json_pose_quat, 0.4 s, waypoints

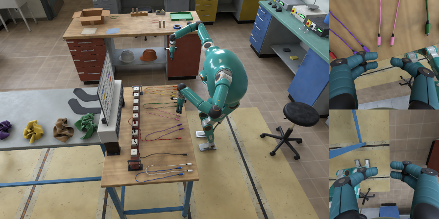R 397 -445 123, 1 0 -100, 0 -100 0, 24, tips 0 -21 129, 12 20 130, -12 20 130. L 396 315 102, 0 0 -100, -37 -93 0, 24, tips 0 21 130, 12 -20 130, -12 -20 131. Base. Camera 592 1505 1300, -4 -71 -70, -100 7 -1
{"right": {"position": [0.397, -0.445, 0.123], "rotation": [0.002, 1.000, -0.001, 0.007], "gripper": 0.024, "thumb": [0.000, -0.021, 0.129], "index": [0.012, 0.020, 0.130], "middle": [-0.012, 0.020, 0.130]}, "left": {"position": [0.396, 0.315, 0.102], "rotation": [0.001, 0.982, -0.188, 0.000], "gripper": 0.024, "thumb": [0.000, 0.021, 0.130], "index": [0.012, -0.020, 0.130], "middle": [-0.012, -0.020, 0.131]}, "base": [0.000, 0.000, 0.000]}

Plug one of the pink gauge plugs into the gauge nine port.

{"right": {"position": [0.397, -0.445, 0.122], "gripper": 0.023}, "left": {"thumb": [0.000, 0.022, 0.130], "index": [0.012, -0.021, 0.130]}, "base": [-0.007, -0.020, 0.000]}
